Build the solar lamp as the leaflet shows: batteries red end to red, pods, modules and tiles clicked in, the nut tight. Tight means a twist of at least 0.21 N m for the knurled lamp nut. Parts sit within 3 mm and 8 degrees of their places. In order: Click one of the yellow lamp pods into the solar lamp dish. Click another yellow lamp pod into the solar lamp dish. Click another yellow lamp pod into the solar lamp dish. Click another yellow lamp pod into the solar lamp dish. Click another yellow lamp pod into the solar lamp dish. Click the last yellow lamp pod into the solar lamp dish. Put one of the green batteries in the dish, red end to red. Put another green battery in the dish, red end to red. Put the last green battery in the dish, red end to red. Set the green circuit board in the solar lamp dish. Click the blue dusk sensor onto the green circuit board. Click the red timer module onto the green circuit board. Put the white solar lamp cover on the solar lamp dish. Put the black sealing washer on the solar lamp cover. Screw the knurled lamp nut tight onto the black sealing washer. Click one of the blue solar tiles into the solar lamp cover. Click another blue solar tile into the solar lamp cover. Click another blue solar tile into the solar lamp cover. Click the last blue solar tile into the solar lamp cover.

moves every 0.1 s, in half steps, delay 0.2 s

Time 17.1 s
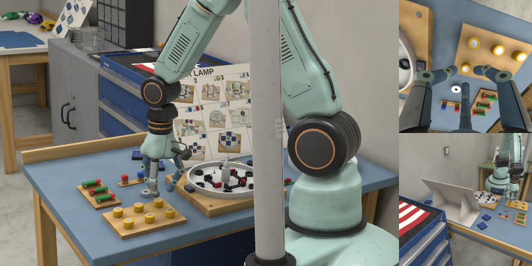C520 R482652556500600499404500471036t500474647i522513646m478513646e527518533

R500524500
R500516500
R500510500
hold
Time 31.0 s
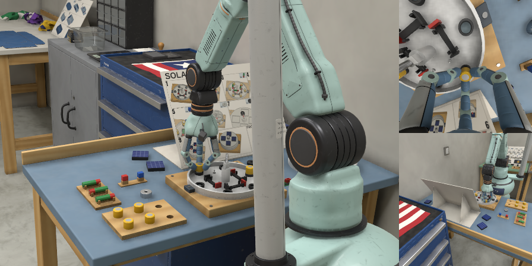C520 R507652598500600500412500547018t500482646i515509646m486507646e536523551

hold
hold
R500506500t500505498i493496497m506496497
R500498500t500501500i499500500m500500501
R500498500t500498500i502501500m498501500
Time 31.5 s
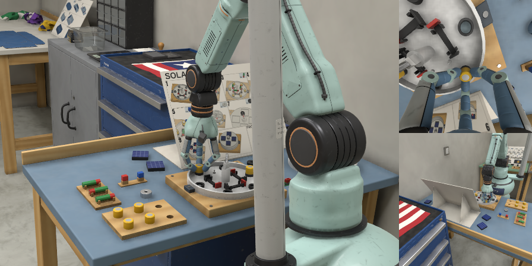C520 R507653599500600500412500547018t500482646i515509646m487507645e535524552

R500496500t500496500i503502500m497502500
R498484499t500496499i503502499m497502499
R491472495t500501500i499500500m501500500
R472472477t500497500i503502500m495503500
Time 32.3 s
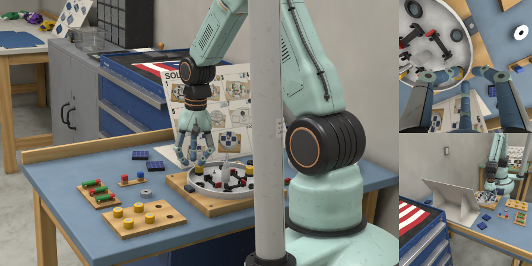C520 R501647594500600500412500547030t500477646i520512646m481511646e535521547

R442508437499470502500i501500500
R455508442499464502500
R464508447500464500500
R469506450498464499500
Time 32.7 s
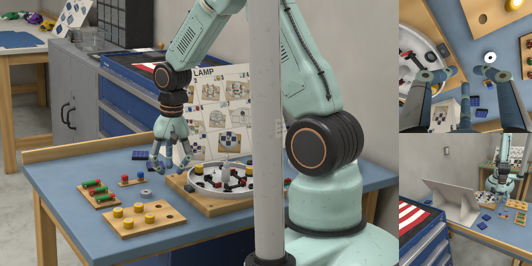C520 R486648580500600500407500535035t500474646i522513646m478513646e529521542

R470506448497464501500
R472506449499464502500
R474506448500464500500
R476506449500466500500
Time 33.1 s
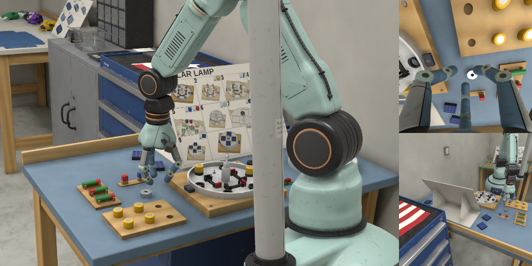C520 R479650569500600500400500509036t500474646i522513646m478513646e525521538

R476506449499470502500
R480504454499474502500
R483504458500478500500
R486504464498484499500
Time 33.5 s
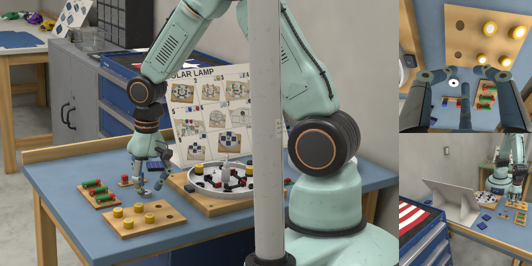C520 R473651558500600500401500483036t500474646i522513646m478513646e522521534

R490502473498492499500
R495500488499496502500
hold
hold
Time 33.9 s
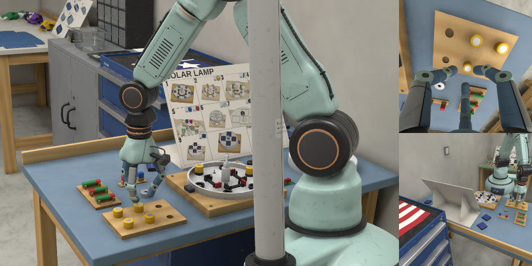C520 R470652550500600500404500472036t500474646i522513646m478513646e520521531

hold
R502512497
R503524495
R502526497
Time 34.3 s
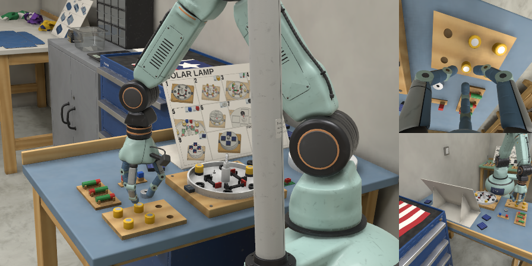C520 R470652549500600500404500471036t500474646i522513646m478513646e520521531

R501524498
R500518500
R500512500t500504500i496498500m504498500
R500506500
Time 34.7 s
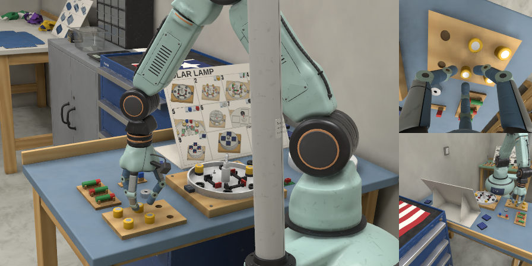C520 R470657549500600500404500471036t500474646i522513646m478513646e517524532

Ri496498500m504498500
Rt500504500i496498500m504498500
Rt500504500i496498500m504498500
Ri496498500m504498500
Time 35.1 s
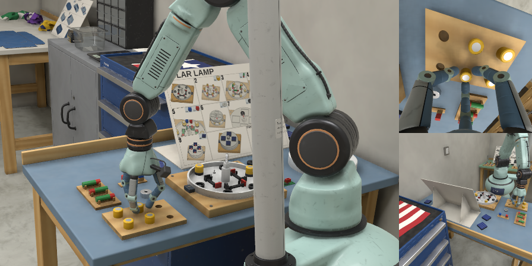C520 R470659549500600500404500471028t500478646i519511647m481511646e516524533

Rt500504500i496497500m504498500
Rt500504501i500500499m500500499
Rt500500499i498499499m502499499
Rt500504498i492496496m507496496
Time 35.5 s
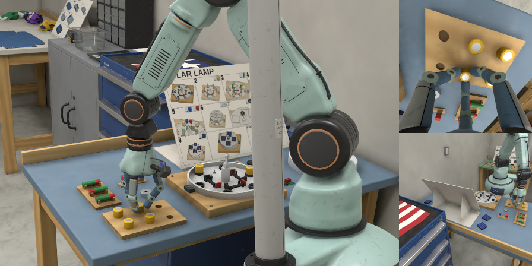C520 R470659549499600500404499471021t500482646i516509647m484509647e516524533

Rt500507496i487492494m513492494
Rt500510495i485491492m515491492
R500498500i486492493m514493493
R500484500i486493493
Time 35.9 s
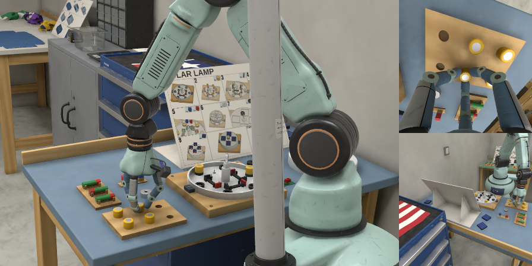C520 R470659549499600500404499471019t500482646i515508646m485508646e516524533

R505468503500498500500t500509496
R529464510500488500500
R555464520500474500500
R577470526500456500500
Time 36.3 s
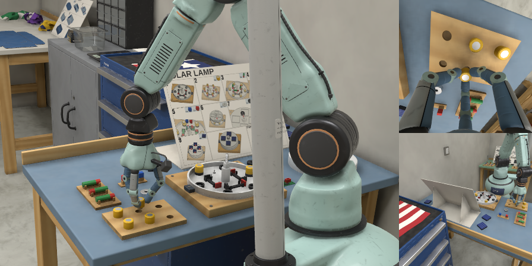C520 R471654549499600500405499469019t500483646i515508646m485508646e519522532

R592476532501440498500
R597482535501430498500
R598484533499424497500
R598486533499422497500
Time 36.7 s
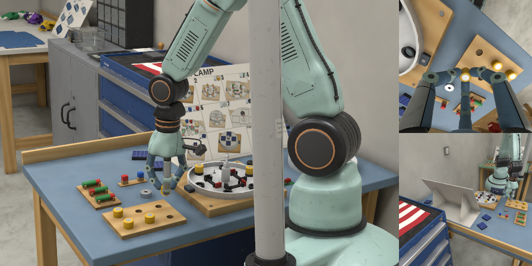C520 R489648555499600500422500437019t500483646i515508646m485508646e531516531

R598488533500422500500
R594492533500430500500
R587494529501440498500
R571500525501454498500
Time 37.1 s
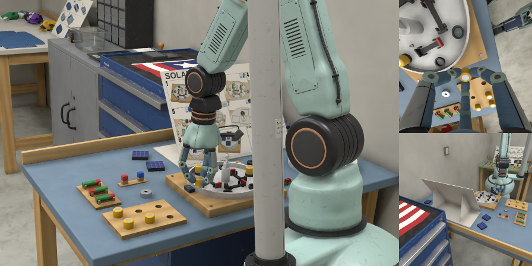C520 R510645562499600500469499405019t500483646i515508646m485508646e543511530

R556506518501468498500
R538510515501478498500
R523512508501488498500
R511508504501494498500
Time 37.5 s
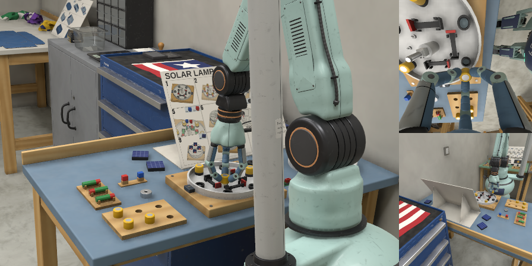C520 R523645567499600500497499400019t500483646i515508646m485508646e549509529

hold
hold
hold
hold
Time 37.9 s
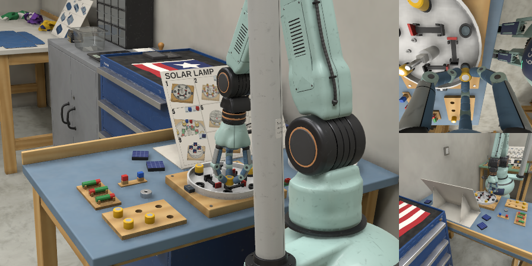C520 R526647568500600500504500400019t500483646i515508646m485508646e548510531

hold
R497502501
hold
R500500500
hold
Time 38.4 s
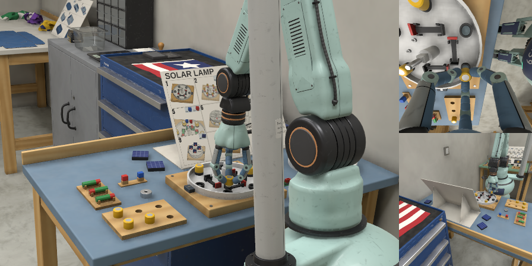C520 R526647568500600500504500400019t500483646i515508646m485508646e548510531

hold
R499508497
R498516496
R497518498
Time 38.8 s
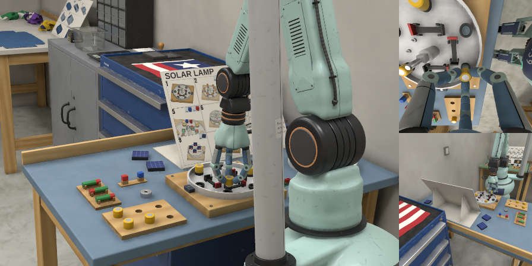C520 R526647568500600500504500400019t500483646i515508646m485508646e548510531

R498516499
R500514500
R500514500
R498514499
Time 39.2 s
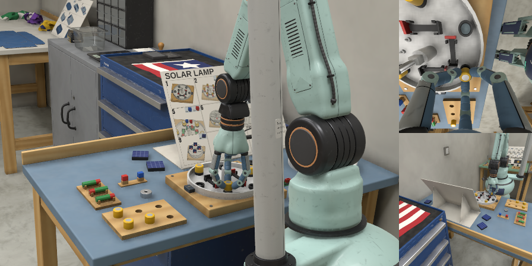C520 R526651568500600500504500400019t500483646i515508646m485508646e546511534

R499516497m514495494
R501516498
R500516500
hold
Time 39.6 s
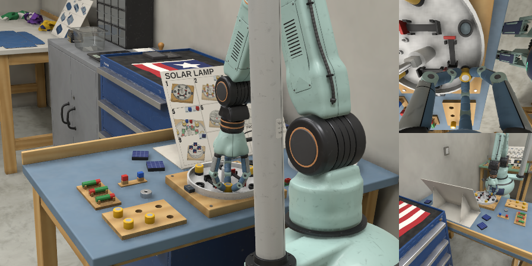C520 R526653568500600500504500400018t500483645i515508646m485508646e545512535

Ri486492493m513492493
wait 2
R501504498t500504499i493496497m507496497
R501500498t500501500i499500500m501500500
R500500500t500498500i502501500m498502500
R500498500t500496500i503502500m497502500
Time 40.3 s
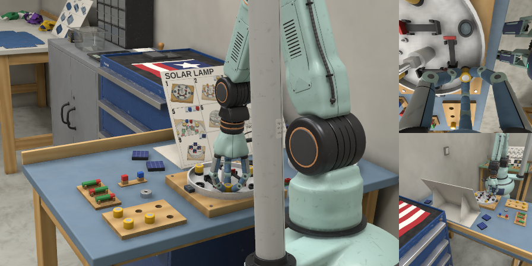C520 R526653568500600500504500400018t500483645i515508646m485508646e545512535

R499484497i503502500m497502500
R494470494t500499500i499500500m501500500
R472470481t500497500i504503500m496502500
R447478467t500496501
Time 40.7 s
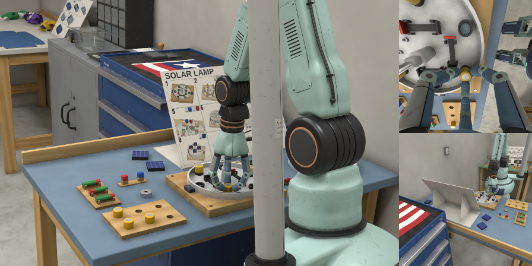C520 R526651568500600500504500400025t500480645i518510646m482510646e546511534

R430490457500504500500t500495501m496502500
R424500452500508500500i503501500
R434504455497518501500
R445504464497530501500m499501500
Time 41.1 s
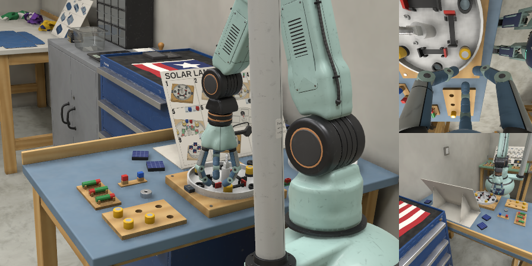C520 R516646561500600501502501400033t500476646i521512646m479512646e546510528

R455506470499536502500t500499500
R460506473499536502500
R465506477499534502500
R466506478500536500500
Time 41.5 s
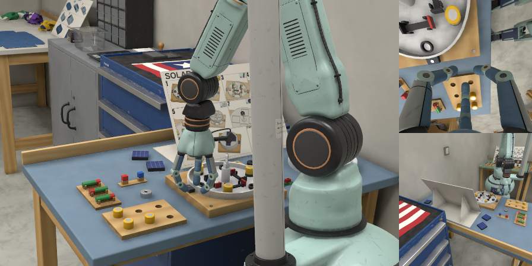C520 R503647553500600500483500401035t500475646i523513646m478513646e541511528

R468506479500536500500
R466506478499536502500
R466506478499536502500
R468506479500534500500
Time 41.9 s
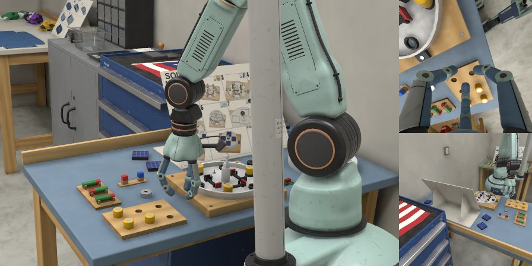C520 R497648549500600500461501408036t500474646i523513646m478513646e536512528

R466506478500534500500
R466506478500534500500
R467508477500534500500
R466508478499530502500
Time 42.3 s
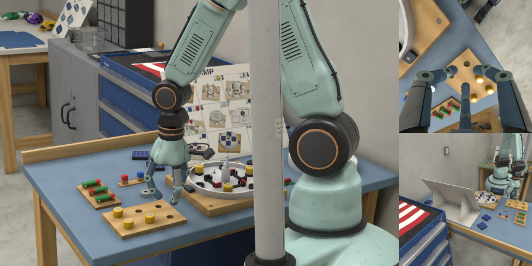C520 R488650543500600500435500424036t500474646i523513646m478513646e531514527

R470506480499524502500
R473506482500520500500
R478506485500514500500
R484504488500510500500
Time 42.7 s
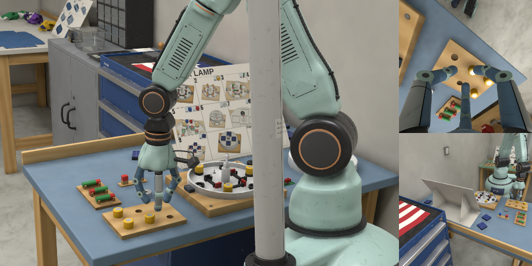C520 R481651539500600500420500440036t500474646i523513646m478513646e527516526

R491502495
hold
R500500500499500502500
hold
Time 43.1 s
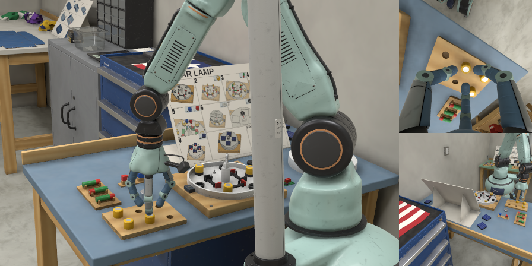C520 R478652536500600500415501447036t500474646i523513646m478513646e524517526

hold
R501510498
R504522498
R504526498
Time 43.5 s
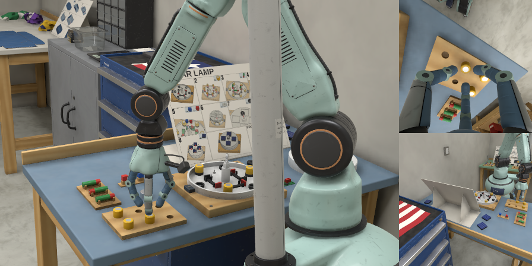C520 R477652536500600500415500447036t500474646i523513646m478513646e524517526

R501524498
R500518500
R499514502
hold
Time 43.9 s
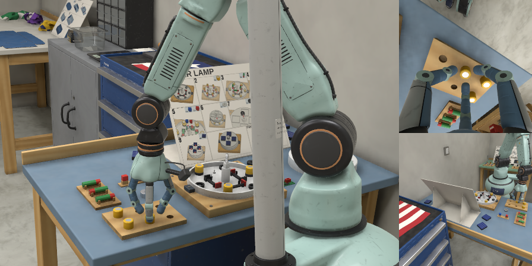C520 R478657536500600500415500447036t500474646i523513646m478513646e520520527

R500502500
Rt500504500i496498500m504498500
hold
Rt500504500i496498500
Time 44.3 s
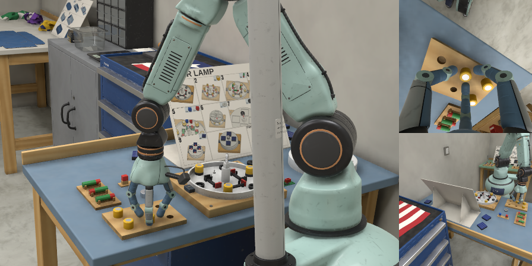C520 R478659536500600500415500447036t500474646i523513646m478513646e519521528

Rt500504500i496498500m504498500
Rt500504500i496498500m503498500
Rt500504500i496498500m504498500
Rt500504500i496498500m504497500
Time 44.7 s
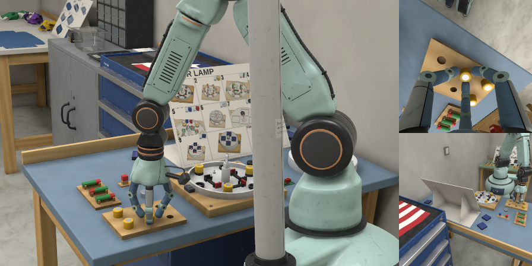C520 R478659536500600500415500447027t500478646i519510646m481511646e519521528

Rt500500501i499500500
Rt500503499i495497498m504497498
Rt500507497i490494495m509495495
R500498500t500510495i488493493m511494493
R500484500t500507496i491495495m508495495
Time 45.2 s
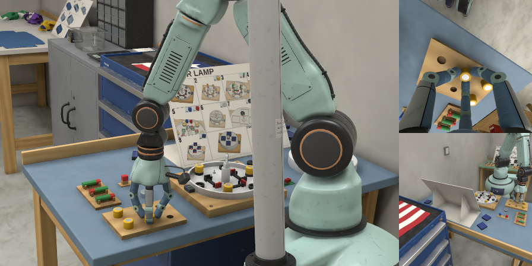C520 R478659536500600500415500447021t500481647i516509647m484509647e519521527

R502470504i491495495
R512458519t500507497m508495496
R523454536m509495496
R538458559t500508497
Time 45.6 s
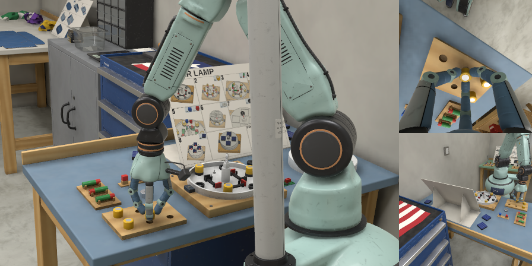C520 R478655536500600500415500447019t500482646i515508646m485509646e522519527

R547468575i490494495m510495495
R553476584t500509496i489493494m511494495
R555482585t500510495i488493493m512493494
R555484585
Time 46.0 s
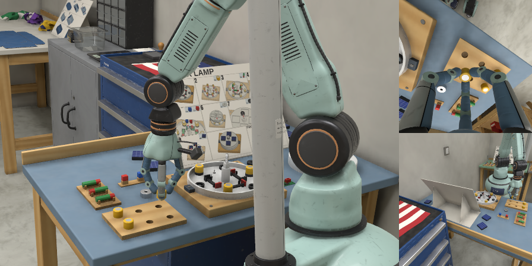C520 R485647548499600500415499447019t500482646i515508646m485509646e532514528

R554486586
R554488586
R554492586
R554494586
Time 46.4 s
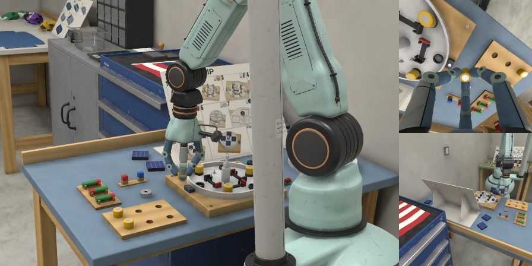C520 R497643566499600500415499447019t500483646i515508646m485509646e539513532

R556494587
R556498587
R552502585
R549506579
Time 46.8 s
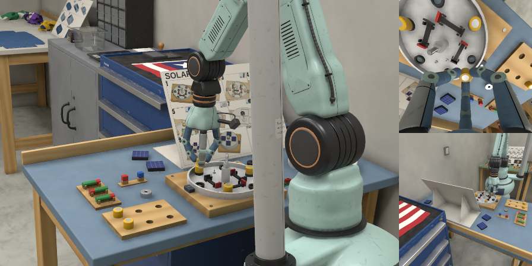C520 R509641585499600500415499447019t500483646i515508646m485509646e542514538

R546510573
R535518555
R527524541
R516524525
